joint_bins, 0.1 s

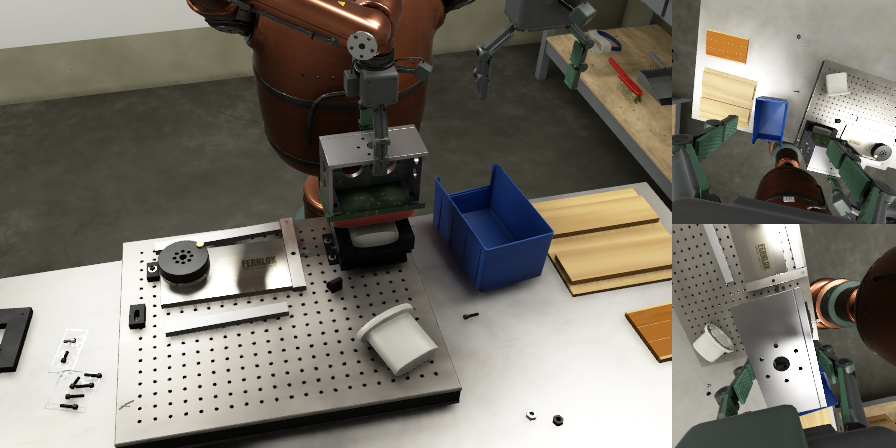R joints 128 50 -107 103 -53 71 -26, 434 -35 254, 0 0 -100, -100 0 0, 90. L joints 129 58 -106 69 -52 99 -148, 561 181 426, 0 0 -100, 0 -100 0, 138. Torso joints 470. Camera 1491 -318 1061, -73 15 -67, 21 98 -1

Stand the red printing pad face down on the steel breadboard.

130 130 129 127 130 131 127 139 128 128 128 128 128 128 128 225 128
